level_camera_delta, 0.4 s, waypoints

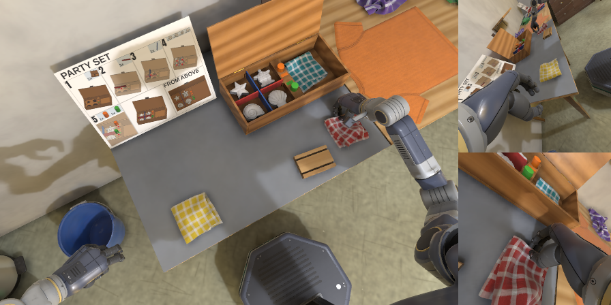R 384 931 447, 3 100 -6, -38 7 92, 0, tips 16 43 122, 23 58 124, 6 58 124, -10 41 58, -21 40 53. L -309 773 -36, 9 99 10, -69 13 -71, 29, tips 14 -25 124, 24 -69 125, 7 -69 125, -10 -40 66, -21 -39 59. Base. Camera 946, -1 95 32, 100 1 0

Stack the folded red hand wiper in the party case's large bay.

R500498499500500500499t500506498i500496499m499495498r500502498l500501498 L500500500500500500501t500500500i500500500m500501500r500500500l500500500 B500500500
